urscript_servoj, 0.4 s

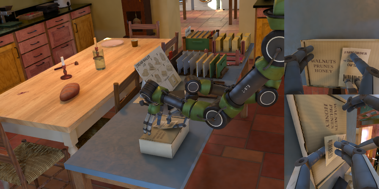R joints -24 10 100 3 -104 20, 584 -22 106, 69 11 -71, 72 1 70, 16, tips 0 -18 145, 12 14 146, -12 15 147. L joints -14 31 71 33 -88 97, 665 33 101, 17 8 -98, -10 -99 -10, 94, tips 0 57 145, 12 -54 147, -12 -54 147. Torso joints 624. Base. Camera 43 1287 915, 43 -81 -41, -90 -42 -11
servoj([-0.4113, 0.1667, 1.7535, 0.0476, -1.8196, 0.3454]) # right
rq_move(223) # right
set_thumb([0.000, -0.018, 0.145]) # right
set_index([0.012, 0.014, 0.146]) # right
set_middle([-0.012, 0.015, 0.147]) # right
servoj([-0.2424, 0.5449, 1.2315, 0.5738, -1.5381, 1.6963]) # left
rq_move(64) # left
set_thumb([0.000, 0.057, 0.145]) # left
set_index([0.012, -0.054, 0.147]) # left
set_middle([-0.012, -0.054, 0.147]) # left
set_torso([0.624])
set_base([0.000, 0.000, 0.0000])

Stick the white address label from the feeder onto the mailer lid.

servoj([-0.4152, 0.1534, 1.7754, 0.0494, -1.8314, 0.3491]) # right
rq_move(222) # right
set_thumb([0.000, -0.018, 0.146]) # right
set_index([0.012, 0.014, 0.147]) # right
servoj([-0.2576, 0.5448, 1.2097, 0.5316, -1.5163, 1.7033]) # left
rq_move(54) # left
set_thumb([0.000, 0.063, 0.145]) # left
set_base([0.000, 0.000, 0.0001])
